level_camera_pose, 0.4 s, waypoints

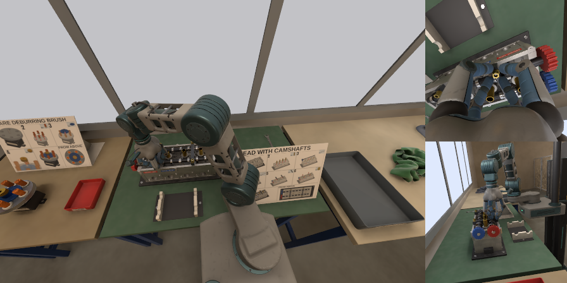R -267 569 368, 0 100 0, -46 0 89, 23, tips 0 -21 157, 21 0 158, 0 21 157, -21 0 158. Base. Head -6 49. Camera 744, 0 75 66, 100 0 0
R433642342500600500454500589023t500500500i500500500m500500500r500500500 B500500500 E500500

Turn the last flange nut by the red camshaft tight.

R433642342500600500402500518024i499500499r499500499 E499500
